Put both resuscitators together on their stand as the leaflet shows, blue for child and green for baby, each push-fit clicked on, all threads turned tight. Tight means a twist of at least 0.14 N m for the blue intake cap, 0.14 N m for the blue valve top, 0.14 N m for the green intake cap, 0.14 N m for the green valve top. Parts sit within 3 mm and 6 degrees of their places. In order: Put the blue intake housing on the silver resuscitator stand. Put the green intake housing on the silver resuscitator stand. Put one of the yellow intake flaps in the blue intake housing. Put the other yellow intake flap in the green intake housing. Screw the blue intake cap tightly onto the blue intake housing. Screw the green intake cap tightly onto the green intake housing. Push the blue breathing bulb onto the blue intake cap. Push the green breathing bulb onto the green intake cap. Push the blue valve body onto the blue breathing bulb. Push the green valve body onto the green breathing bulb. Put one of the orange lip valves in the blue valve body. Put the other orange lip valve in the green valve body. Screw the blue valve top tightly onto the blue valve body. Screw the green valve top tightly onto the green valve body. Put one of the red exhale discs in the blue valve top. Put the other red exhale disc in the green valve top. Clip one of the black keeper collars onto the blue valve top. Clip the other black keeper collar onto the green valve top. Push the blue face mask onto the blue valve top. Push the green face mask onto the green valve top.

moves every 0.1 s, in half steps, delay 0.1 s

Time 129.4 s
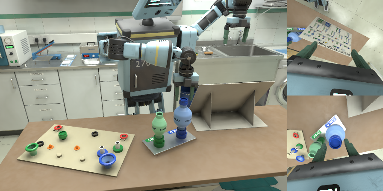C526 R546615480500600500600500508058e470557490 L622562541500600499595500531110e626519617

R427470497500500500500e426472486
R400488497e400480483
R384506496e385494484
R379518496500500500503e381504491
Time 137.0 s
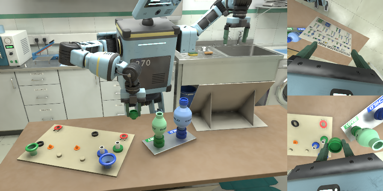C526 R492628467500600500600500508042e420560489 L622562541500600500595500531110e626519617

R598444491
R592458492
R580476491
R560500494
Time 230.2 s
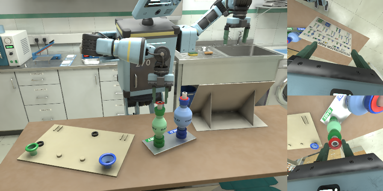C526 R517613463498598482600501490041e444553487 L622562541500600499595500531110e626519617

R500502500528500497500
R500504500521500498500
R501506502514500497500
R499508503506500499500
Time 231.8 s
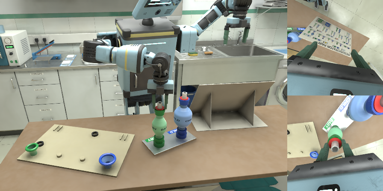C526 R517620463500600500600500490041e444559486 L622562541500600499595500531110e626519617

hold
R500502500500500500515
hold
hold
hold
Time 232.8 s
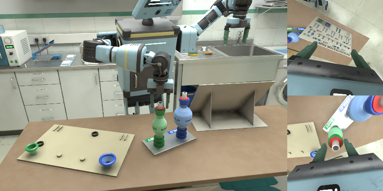C526 R517615464500600500600500490056e444557486 L622562541500600500595500531110e626519617

R474438506
R445460515500498500500e444474508
R414488521
R394520525500498500500
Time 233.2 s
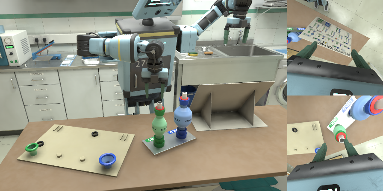C526 R506607467500600499600500491056e432553488 L622563541500600500595500531110e626519617

R388540527500496500496
R387556530501496502500
R391562528501496502500e396530534
R393566527e400532542
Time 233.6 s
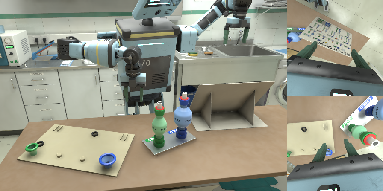C526 R485616472500600499600500494056e414557492 L622562541500600499595500531110e626519617

R395568526500498500500e404538549
R397572527500496500500e409540555
R397574527e415538563
R399576526501498502500
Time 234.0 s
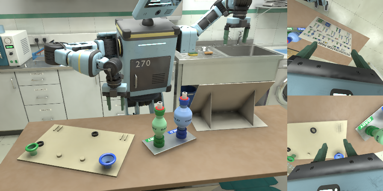C526 R460633479500600499600500496052e388567506 L622562541500600499595500532110e626519617

R403578525501498502500
R407586525502496499500
R414586521
R432582516500498500500
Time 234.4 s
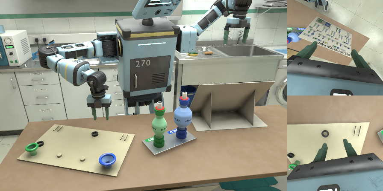C526 R440651484501600500600499498052e375575521 L622562541500600499595500531110e626519617

R452576511
R472562507
R487544505
R496526500
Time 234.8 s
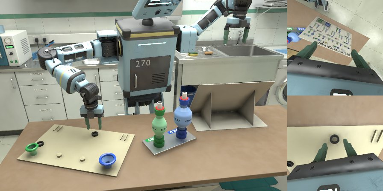C526 R433665486500600500600500499052e373578524 L622562541500600499595500531110e626519617

R500512500
R500504500
hold
hold
R500512500
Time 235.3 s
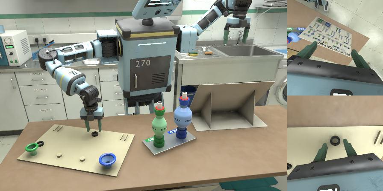C526 R432666486500600500600500499052e374578524 L622562541500600499595500531110e626519617

R502524499
R502528499
R500522500
R500514500
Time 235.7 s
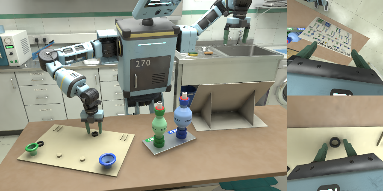C526 R433671486500600500600500499052e375579522 L622562541500600500595500531110e626519617

R500506500498500501500
R500502500
hold
hold
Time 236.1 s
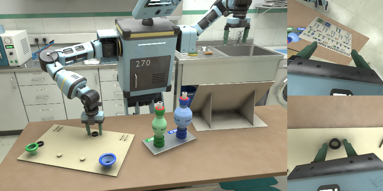C526 R433672486500600499600500499052e375580521 L622562541500600499595500531110e626519617

R500500500500500500460
R500500500500500500460
R500500500500500500460
R500500500500500500490
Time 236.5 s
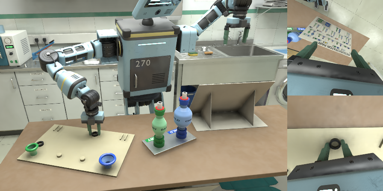C526 R433672486500600499600500499034e375580521 L622562541500600499595500531110e626519617

R500500500500500500490
R500500500500500500490
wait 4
R504480500
R515462499e501486497
R544464498500498500500
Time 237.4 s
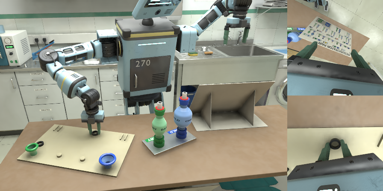C526 R434668486500600499600500499034e375578521 L622562541500600499595500531110e626519617

R574476496
R598482495
R610480496500498500500
R613470497500496500500e579490426
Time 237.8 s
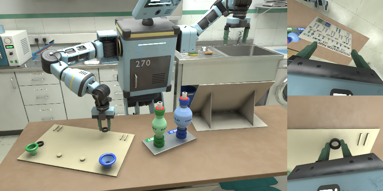C526 R453663485500600499600500500034e386578508 L622562541500600500595500531110e626519617

R611458498e582484432
R606450496500498500500e578480442
R601444496502498499500e580480450
R597436493e579472460
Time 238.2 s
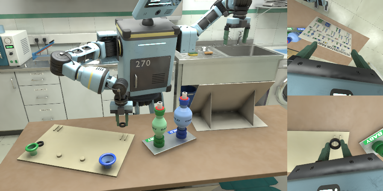C526 R476653484500600499600500502034e404574495 L622562541500600499595500531110e626519617

R595434497500498500500
R592428496
R589426498500498500500
R588422496499498498500
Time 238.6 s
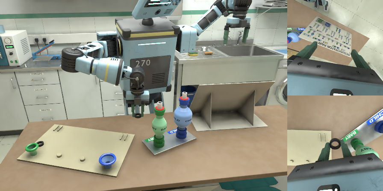C526 R496638483499600499600501504034e421568488 L622563541500600500595500531110e626519617

R586422497e579458487
R586422497500498500500
R586422497500496500500
R586422497
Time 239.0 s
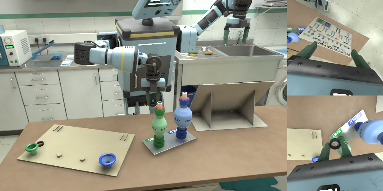C526 R515621482500600499600500505034e439559486 L622562541500600500595500531110e626519617

R588424496
R589428495500498500500
R592436496e593468520
R590458497e592476523
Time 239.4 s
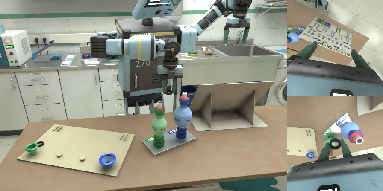C526 R534605481499600500600501507034e458553488 L622562541500600500595500531110e626519617

R584480498499498498500
R559508497
R534520496
R513522498
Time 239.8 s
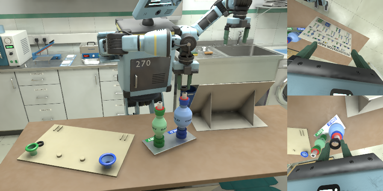C526 R548605480500600500600500508034e472553492 L622562541500600499595500531110e626519617

R503512501
R500504500
hold
hold
hold
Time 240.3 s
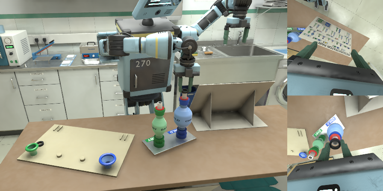C526 R548606480500600499600500508034e472554492 L622562541500600499595500531110e626519617

R500502500
R500506500
R501508502
R501510502
R500510500
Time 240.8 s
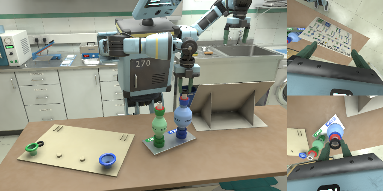C526 R548607481500600499600500507034e472555491 L622562541500600499595500531110e626519617

R500510500
R500510500
R500512500
R500512500
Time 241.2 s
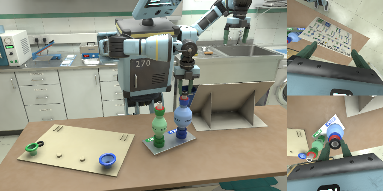C526 R548610481500600499600500508034e472556491 L622562541500600499595500531110e626519617

R500510500
R500510500
R500510500
R500510500
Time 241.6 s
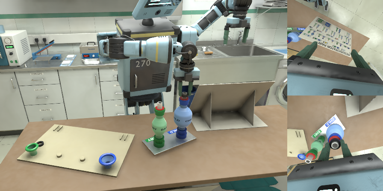C526 R548612481500600499600500508034e472557491 L622562541500600499595500531110e626519617

R500510500
R500510500
R500508500
hold
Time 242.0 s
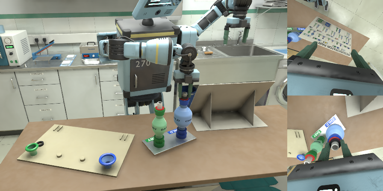C526 R548614481500600499600500508034e472558491 L622562541500600499595500531110e626519617

R500504500
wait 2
R500512500
R500520500
R498528501
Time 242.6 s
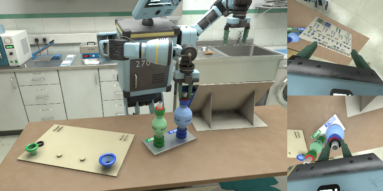C526 R548614481501600499600499508034e472558491 L622562541500600499595500531110e626519617

R497534499
hold
hold
R499532498
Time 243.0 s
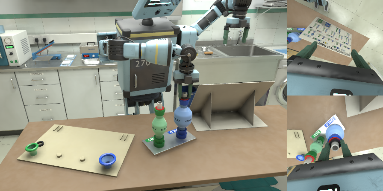C526 R548614481501600499600499507034e472559491 L622563542500600500595500531110e626519617

hold
R497522499
R497512499e503496501
R499506498
R500500500
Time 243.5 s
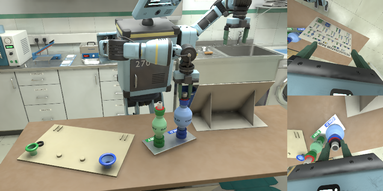C526 R548614480501600499600499507034e472558491 L622563541500600500595500531110e626519617

hold
hold
R500500500499500503516
hold
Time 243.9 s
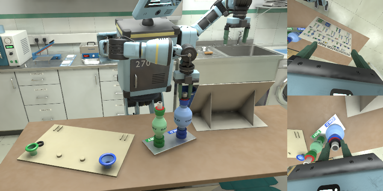C526 R548614480500600499600500508034e472558491 L622562541500600499595500531110e626519617

R500500500
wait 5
R500502500
hold
hold
R500480500
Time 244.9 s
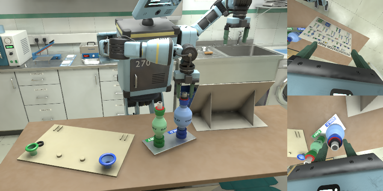C526 R548614480499600499600501508050e472557491 L622562541500600499595500531110e626519617

R497458499
R481448498
R460452496
R427470492
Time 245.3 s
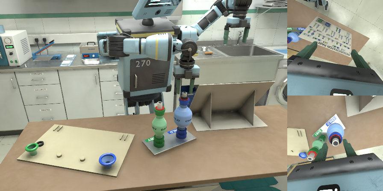C526 R545606480499600499600501508050e468553491 L622562541500600499595500531110e626519617

R399492491502500499500e398490480
R382510488e381498482
R377518488500500500503e377506488
R376530489e377518495
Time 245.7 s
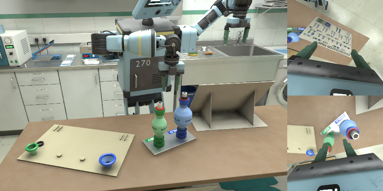C526 R524604478500600499600500508050e444552487 L622562541500600499595500531110e626519617

R377530488e380520507
R377534488e382524515
R377538488e384526523
R377540488e388530532
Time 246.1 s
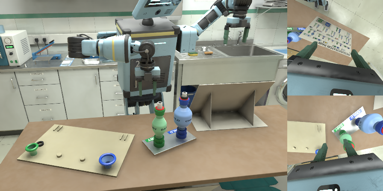C526 R497611476500600499600500508053e418557490 L622562541500600499595500531110e627519617

R379536487e393528541
R378538490e397528550
R379542492e405532555
R379536487e409528564
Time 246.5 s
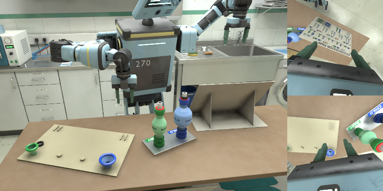C526 R471620474500600499600500508053e395564501 L622562541500600499595500531110e626519617

R379540487e417530567
R380540489e423528570
R380540489e431526573
R379536487500500500500
